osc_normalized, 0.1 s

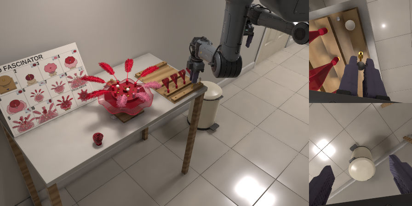R 509 -126 962, 0 0 -100, 0 100 0, 94. L 325 216 878, 1 0 -100, -100 -9 -1, 14. Base. Camera -804 737 1703, 75 -21 -63, -23 -97 5

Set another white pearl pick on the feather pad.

[0.000, 0.000, 0.000, 0.000, 0.000, 0.000, -1.00, 0.000, 0.011, 0.131, 0.000, 0.000, 0.000, 0.72, 0.000, 0.000, 0.000]
